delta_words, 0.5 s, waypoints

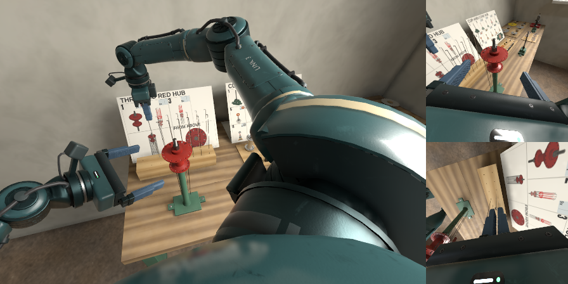R -231 379 545, 0 100 1, -26 -1 97, 6. L -163 345 285, 67 34 66, 63 21 -75, 110. Base. Head -55 43. Camera 659, 0 68 73, 100 0 0

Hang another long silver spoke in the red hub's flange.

R up 13 close 5 B500500500 E500500
